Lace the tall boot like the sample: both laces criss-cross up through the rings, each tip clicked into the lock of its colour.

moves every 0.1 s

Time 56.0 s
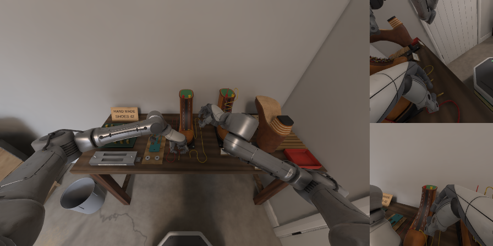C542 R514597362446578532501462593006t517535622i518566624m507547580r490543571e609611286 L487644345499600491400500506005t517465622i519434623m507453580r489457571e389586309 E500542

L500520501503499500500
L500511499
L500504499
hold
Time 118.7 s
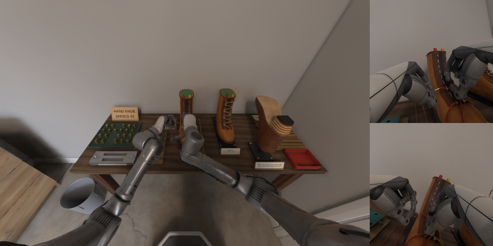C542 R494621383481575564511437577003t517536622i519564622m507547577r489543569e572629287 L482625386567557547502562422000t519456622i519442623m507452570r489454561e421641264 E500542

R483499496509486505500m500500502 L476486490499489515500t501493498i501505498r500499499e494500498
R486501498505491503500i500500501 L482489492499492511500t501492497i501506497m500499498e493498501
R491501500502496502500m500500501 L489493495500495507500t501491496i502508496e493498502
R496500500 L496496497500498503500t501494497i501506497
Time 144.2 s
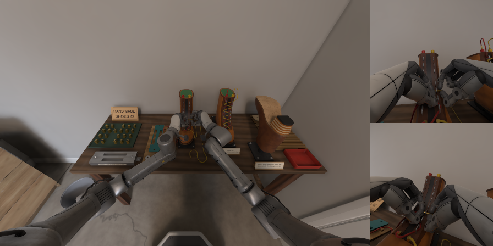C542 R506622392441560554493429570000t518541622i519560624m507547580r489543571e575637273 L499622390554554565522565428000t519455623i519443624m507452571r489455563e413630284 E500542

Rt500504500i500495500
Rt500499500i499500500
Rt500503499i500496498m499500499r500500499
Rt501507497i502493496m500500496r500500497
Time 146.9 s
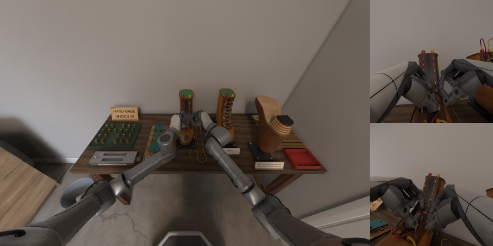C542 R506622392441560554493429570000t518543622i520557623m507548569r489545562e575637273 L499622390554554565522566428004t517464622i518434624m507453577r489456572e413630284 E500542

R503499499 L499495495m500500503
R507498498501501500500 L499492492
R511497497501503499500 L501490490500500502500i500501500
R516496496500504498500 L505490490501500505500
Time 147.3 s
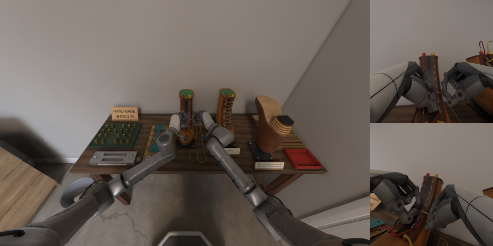C542 R509621392442560556494429570000t518543622i520557623m507548569r489545562e576637271 L499619388553554565521566428005t517464622i518433624m507454580r489456572e412629283 E500542

R519495494500505498500 L509491491501499510500
R522493492500506498500 L515492493501499517500e502485522
R523491490500506498500 L518494495501499519500e505483526
R522491490500505498500 L518496498501499516500e510486523
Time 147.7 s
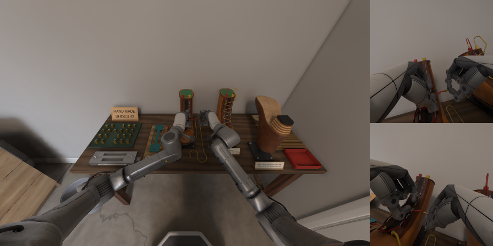C542 R518619389449561560497429570000t518543622i520557623m507548569r489545562e578639267 L504616385540563567508570429004t517464622i518434624m507454580r489456572e412624291 E500542

R519492492500504498500 L516499500501500511500
R512494494500503499500 L511500501500500506500
R506497496 L505500500
R502498498501501500500
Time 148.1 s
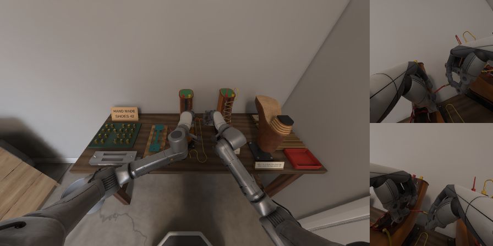C542 R524617387452562562499429571000t518543622i520557623m507548569r489545562e580639264 L509616386533567567501571429004t517464622i518434624m507454580r489456572e416622295 E500542

L500499499
hold
hold
L502501502
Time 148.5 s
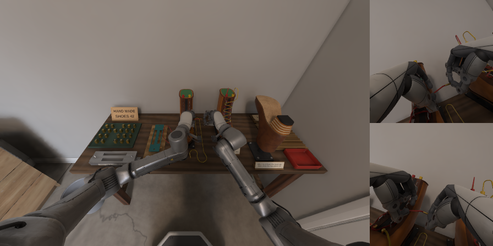C542 R525617387453562563500429570000t518543622i520557623m507548569r489545562e579639264 L509616386533567567501571429004t517464622i518434624m507454580r489456572e416622295 E500542

L503504506500500499500
L504505508500500498500
L504504507500500498500
L502502503
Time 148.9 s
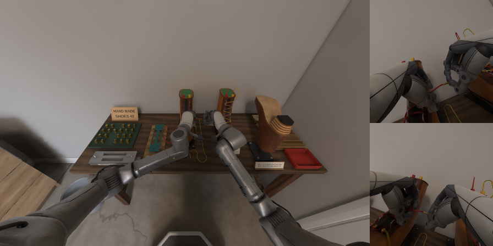C542 R525617387453562563500429570000t518543622i520557623m507548569r489545562e579639264 L511619389534566567502571429004t517464622i518434624m507454580r489456572e419622295 E500542

hold
hold
L500499499t500498500i500502500
Lt501495500i501506500
hold
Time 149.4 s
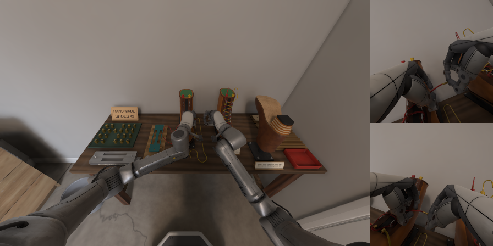C542 R524617387453562563500429570000t518543622i520557623m507548569r489545562e579639264 L511619389534566567502571429000t518462623i519437624m507454580r489456572e419622295 E500542

Lt501495500i501506500
Lt501495500i500506500
Lt501495500i500506500
Rt500505498i501497499r500501499 Lt501495500i501506499
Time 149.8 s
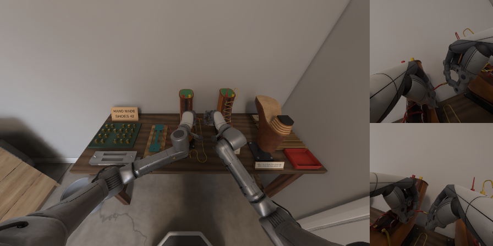C542 R525617387453562563500429570000t518543622i520557623m507548569r489545562e579639264 L511619389534566567502571429000t518458623i519442625m507454580r489456572e419622295 E500542

Lt501493499i501506498
L499499499t501495498i501505497
L496500500t501492496i501509495m500500497r500500497
Rt500505498i500495498 L494500501t501491496i501510495
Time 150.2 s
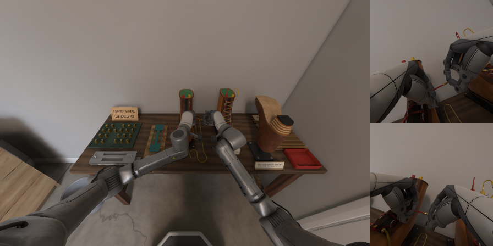C542 R524617387452562563500429570000t519544622i520557624m507548569r489546561e579639264 L510619389534566567502571429000t518458623i519442625m507453579r489456570e419622295 E500542

L495500500m500500496r500500497
Lm500500497r500500497
Rt500507497i501494497 Li502509495m500500497r500500497
Rt500508496i501493496m500500499 L498499500m500500497r500500497
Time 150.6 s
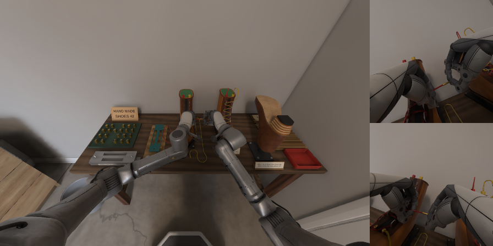C542 R524617387452562563500429570000t518543622i519557624m507548569r489546561e579639264 L510619389534566567502571429000t518458623i519442625m507453575r489456566e418622295 E500542

Rt501509496i502492496 Lm500500497r500499497
Rt500506497i501494497 Lm500500497r500499497
Rt500501499i500499499m500500501 Lm500500497r500499497
Rt500499500i499501500m500500501 Lm500500497r500499497
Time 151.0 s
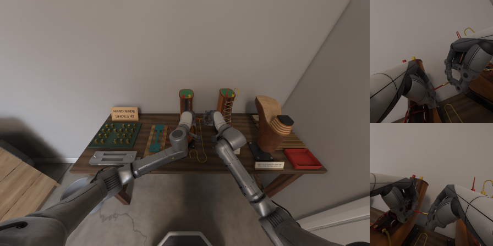C542 R524617387452562563500429570000t518543622i519557624m507548568r489546561e579639264 L510619390534566567502571429000t518458623i520442625m507453571r489455563e418622295 E500542

Lm500500497
Rt500499500i500502500 Lm500499498r500499498
Rt499496500i499505500m500500502r500498505 Lm500499498r500499499
Rt499493500i499508500m500499508r500499506
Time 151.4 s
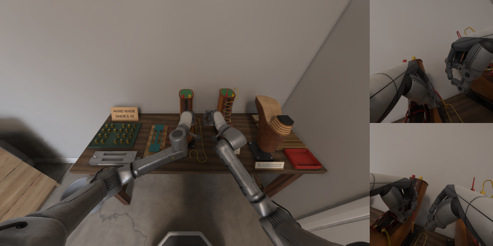C542 R525617387453562563500429570000t518541622i519561624m507548570r489545563e579639264 L509619390534566567502571429000t518458623i520442625m507452568r489454560e418622295 E500542

Rr500499506 Lm500499499
Rm500500503r500499506
Rm499500502
R501498498m499500502
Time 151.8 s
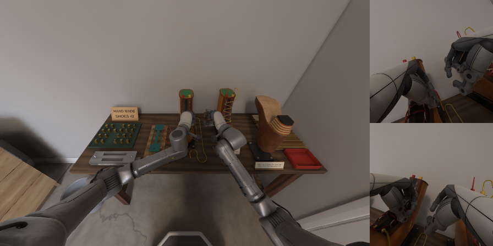C542 R525616387453562563500429570005t517536622i518566624m507547576r489543570e579639264 L509619390534566567502571429000t518458623i520442625m507451568r489454560e418622295 E500542

R504497497r500500502 L499498498
R508496495500500499500m500500502r500500501 L499497498499500502500
R510495493502498495500m500500502 L499497497497501507500
R509495490505496490500m500500502 L500496496494504513500e491479519
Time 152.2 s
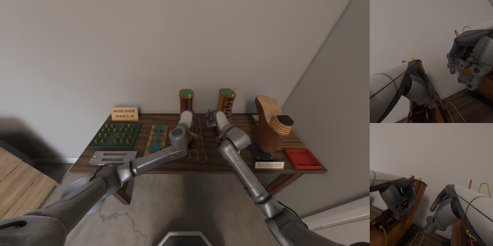C542 R528615385455563563495427569005t517536622i518567624m507547578r489543571e584638263 L509619389530570564497568427000t518458623i520442625m507451568r489454560e417621297 E500542

R503497489509494483500m500500502 L501495496492509518500e484468527
R497499488513492477500 L500495496491514520500e480459530
R493502487514490474500 L500495497490518520500
R491502487515489473500 L500495498489521519500
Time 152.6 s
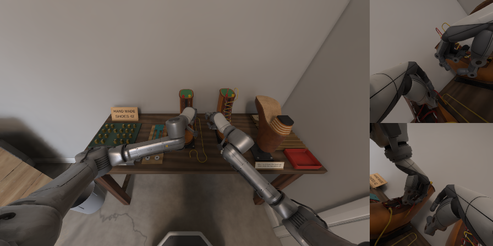C542 R528616380469564570461424552005t517536622i518567624m507547580r489543571e597633263 L509618387520585549462553424000t518458623i520442625m507451568r489454560e410605308 E500542

R491502487515489473500 L500495498489522517500
R491502488515489473500 L500495498489522515500
R490503489514490473500 L500495499489523514500
R488503492514490473500 L500496500490524513500
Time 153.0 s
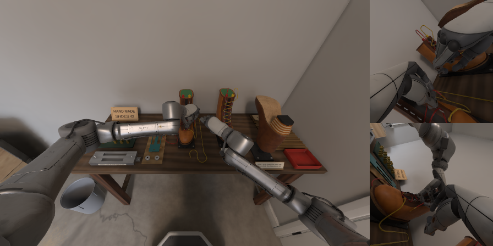C542 R524617376483557580427438528005t517536622i518567624m507547580r489543571e609624267 L509618386512595530429529436000t518458623i520442625m507451568r489454560e404581319 E500542

R485504496514489473500 L500496500492525512500
R482504499514489474500 L500496500494525512500
R481504501514490474500 L500496500496525510500
R480503501513491475500 L500496500498525508500
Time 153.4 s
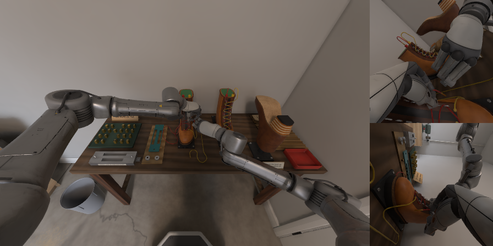C542 R517619376490544589405469505005t517536622i518567624m507547580r489543571e614613277 L509617386504598520407511466000t518458623i520442625m507451568r489454560e406555325 E500542

R481503502513491475500 L499497500499523506500
R483503502511491477500 L500497499500521504500
R487502501508493483500 L501498498499516505500
R492501500505495490500 L500498497498511506500e517498505
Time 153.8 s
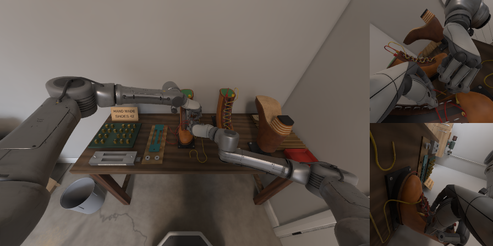C542 R511619377492532594400498492005t517536622i518567624m507547580r489543571e615602288 L509617386502598518400504492000t518458623i520442625m507451568r489454560e413546327 E500542

R496499499502498495500
L500499498
hold
L499499499500500500500
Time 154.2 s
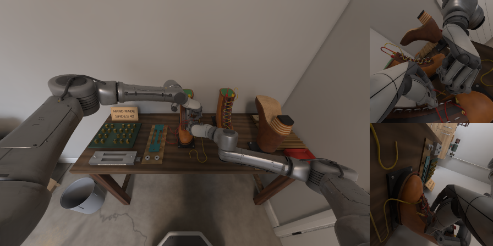C542 R510619377492531595400501491005t517536622i518567624m507547580r489543571e615600290 L509616386501598517400502495000t518458623i520442625m507451568r489454560e415545328 E500542

hold
hold
R497502504502499500500
R495505510503499500500
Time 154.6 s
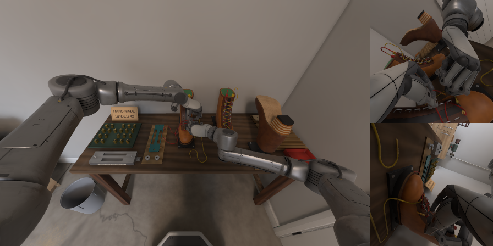C542 R510620378491531595400501490005t517536622i518567624m507547580r489543571e614601290 L509616386501598517400501495000t518458623i520442625m507451568r489454560e415545328 E500542

R495506513503500500500
R496504513502500500500
R497502510
R498501507501500500500
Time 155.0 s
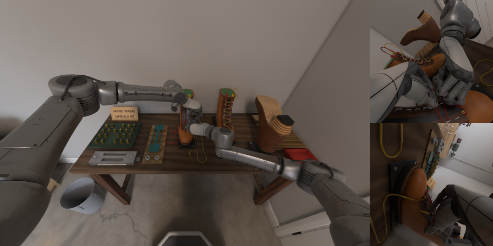C542 R508622384491528596400501490005t517536622i518567624m507547580r489543571e610604291 L509616386501598517400501495000t518458623i520442625m507451568r489454560e415545328 E500542

hold
R499500500
R499499499
Rt500503500i500496500
Rt501505500i501495500
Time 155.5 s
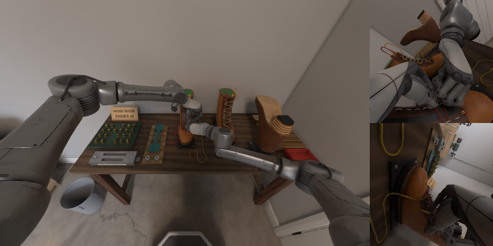C542 R508622385491527596400501490003t517537622i518565624m507547580r489543571e609605291 L509616386501598517400501495000t518458623i520442625m507451568r489454560e415545328 E500542

Ri501494500
Rt501505500i501494500
Rt501505500i500494500
Rt501505500i500494499
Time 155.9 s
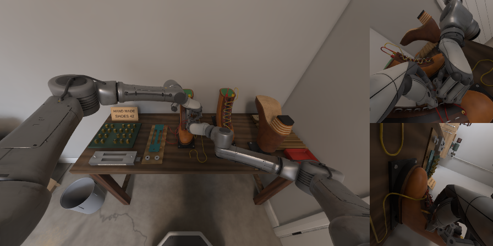C542 R508622385491527596400501490000t518542623i519560625m507547580r489543571e609605291 L509616386501598517400501495000t518458623i520442625m507451568r489454560e415545328 E500542

Rt500501500i500498499
Rt500505498i501494497m500500499r500500499
Rt501507497i502492496m500500496r500500497
hold
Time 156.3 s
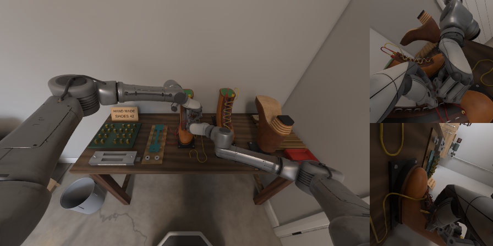C542 R508622385491527596400501490000t518542623i519559624m507547578r489544570e609605291 L509616386501598517400501495000t518458623i520442625m507451568r489454560e415545328 E500542

Rm500500496r500500497
Rm500500497r500500497 Lt501492497i501507496m500500501
Rm500500497r500500497 Lt500498498i500501497m500501505r500502504
Rm500500497r500500497 Lt499505499i499494499m500502509r500503507
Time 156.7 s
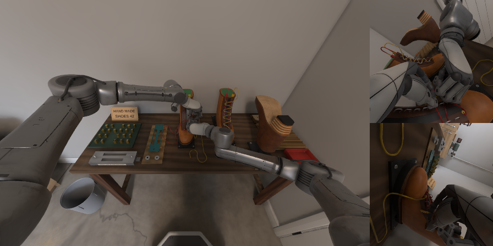C542 R508622385491527596400501490000t518542623i520558624m507547573r489544566e609605291 L509616386501598517400501495000t518458623i519441624m507452570r489455562e415545328 E500542

Rt501507497m500500497r500501497 Lt499507499i499492499m500501510r500501506
Rm500500497r500501497 Lt499508500i499492500r500501506
Lt499504500i499496500m500500504r500500505
Rt501507498m500501497r500501497 Lt500501500i500499500
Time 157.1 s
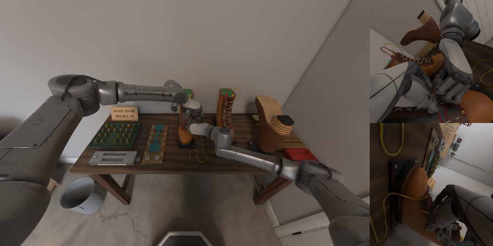C542 R508622385491527596400501490000t518543622i520558624m507547570r489545563e609605291 L509616386501598517400502495006t517465622i518433624m507453579r489456570e415545328 E500542

Lr500500502
L499497498
Rm500501499r500502499 L497493497
R499498498499502501500 L493487497501500498500
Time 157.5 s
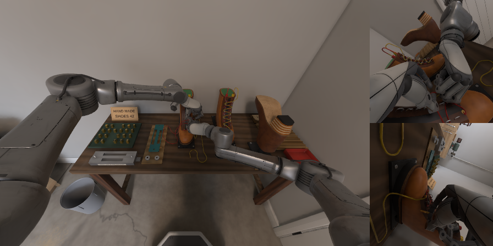C542 R508622385491527596400501491000t518543623i520558625m507548568r489546560e609605291 L508615386501598517400502495005t517465622i518433624m507453580r489456571e414544328 E500542

R499497497497507503500 L488481498503499494500
R499495495493513505500 L483482498503495490500
R498493493489520506500 L479487498501491486500e466502488
R498492493487525509500e476511508 L477493499500488484500e465507486
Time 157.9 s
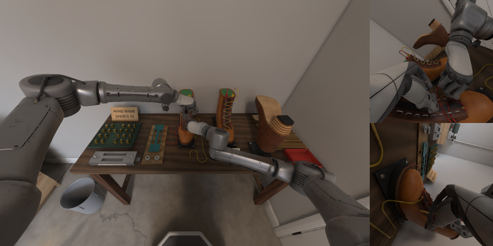C542 R509621383509539591401492513000t518543623i520558625m507549568r489547560e606608292 L501608386515597521403518486005t517465622i518433624m507453580r489456571e402543324 E500542

R498492494488526512500e470518506 L478496499499486482500
R498492495490526515500 L479500496498485481500
R498492497494526517500 L481502494497485481500
R497492499497526519500 L482504493495484481500
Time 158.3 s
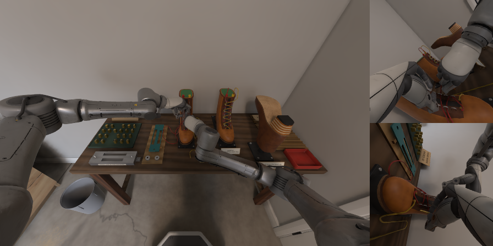C542 R509619381530556578417475550000t518543623i520558625m507549568r489547560e592617292 L494608385535591523416541465005t517465622i518434624m507453580r489456571e386554316 E500542

R497492501500525522500 L483507494494482481500
R497492502503524524500e456526487 L483508497493480482500
R496492503506522526500e458522486 L485509499491479483500
R496492505508519529500e461520484 L486509502489477485500
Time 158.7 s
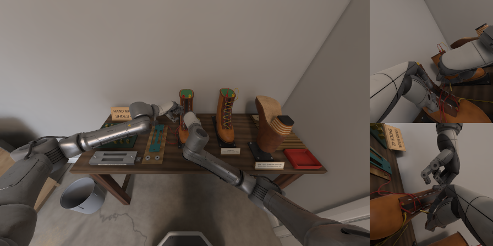C542 R508616382531565569452448571000t518543623i520558625m507549568r489547560e574629287 L488611384550583525443553438005t517465622i518434624m507453580r489456571e380586302 E500542

R496493505510516532500e471515486 L486508503486477487500
R496494504513514534500e486507493 L486506503483477489500
R496494504516512535500e495502497 L486503504481478491500
R495497505515509530500e495501499 L489502505479482494500
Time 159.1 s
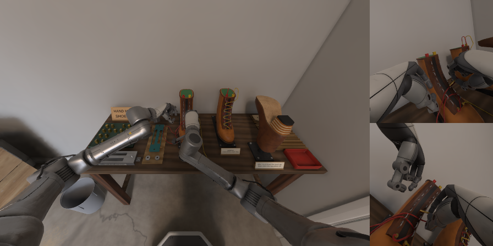C542 R505613385513562577499422563000t518543623i520558625m507549568r489547560e566633283 L481613386555581521474540412005t517465622i518434624m507453580r489456571e385605294 E500542

R494501507512507522500e494498504 L495501507479488497500
R495503508507505514500e495496508 L499501507485493499500
R497503507503502506500 L502501504493497501500
R498501504501500502500 L503500501498499501500
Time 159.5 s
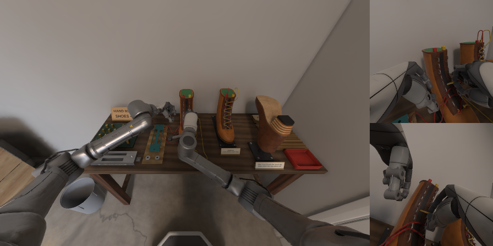C542 R502614388507557582516418556000t518543623i520558625m507549568r489547560e564632284 L481613388555583511483524404005t517465622i518434624m507453580r489456571e387602297 E500542

hold
R501500499 L501499499
R501500499
hold
hold
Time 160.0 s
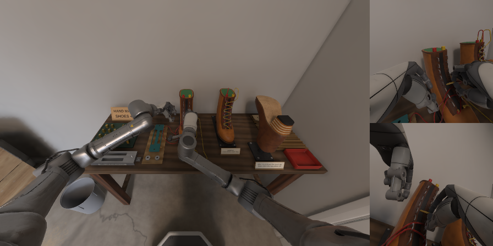C542 R502615389507557582516419556000t518543623i520558625m507549568r489547560e564632285 L481614388555583511483524404005t517465622i518434624m507453580r489456571e387602298 E500542

hold
L502499499
hold
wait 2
R500500503501503495500 L502500500503500500500
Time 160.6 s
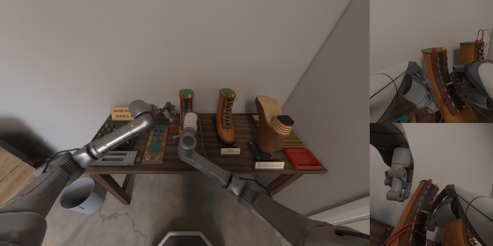C542 R502615389507557582516419556000t518543623i520558625m507549568r489547560e564632285 L481614388555583511483524404005t517465622i518434624m507453580r489456571e388602298 E500542

R499501507502505491500 L503501501505500500500
R498501508502503491500 L503502502506500500500
R498501505502500494500 L502502502506500500500
R498501503500496500500 L503501502506500500500
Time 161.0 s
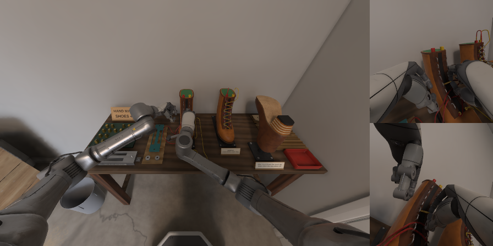C542 R502615392517553583509416553000t518543623i520558625m507549568r489547560e562630288 L482615389555582517483531407005t517465622i518433624m507453580r489456571e389605296 E500542

R497501503499492505500 L504501502507500500500
R498501503499489508500 L504502502507500500500
R498502503499488509500 L503502502506500500500
R497502502499490508500 L503502502506500500500
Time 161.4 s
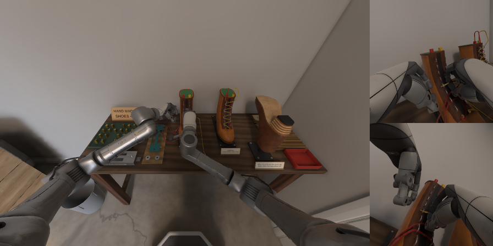C542 R499617393500556583509417555000t518543623i520558625m507549568r489547560e567630287 L483615391555580525483540410005t517465622i518434624m507453580r489456571e392610294 E500542

R496501501499492506500e510496503 L503502502507500500500
R496500501499494504500 L503502502507500500500
R496500501500496502500 L502501501506500500500
R497500501500498501500 L502501500
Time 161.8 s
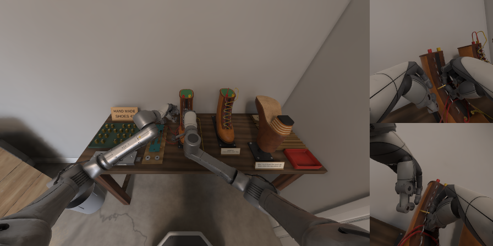C542 R497617394489556582510419557000t518543623i520558625m507549568r489547560e570629288 L484616393555578531483547414005t517465622i518434624m507453580r489456571e394614292 E500542

hold
R500499499
hold
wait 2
L501500500507501495500
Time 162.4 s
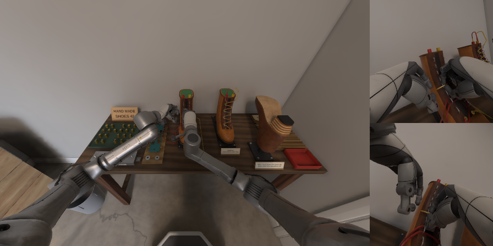C542 R497618395488556582509419557000t518543623i520558625m507549568r489547560e569629288 L484616393556576533483550415005t517465622i518434624m507453580r489456571e395614292 E500542

L503501501513503490500
L505504501519505485500
L506505502523506482500
L507506501521505484500
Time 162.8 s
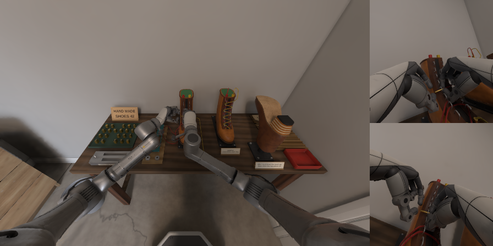C542 R497618395488556582509419558000t518543623i520558625m507549568r489547560e570629288 L487617395571555545489571431005t517465622i518434624m507453580r489456571e402626283 E500542

L508504501516504488500
L509502500509502493500
L508500500t500499500i500502500
Lt501495500i501505500
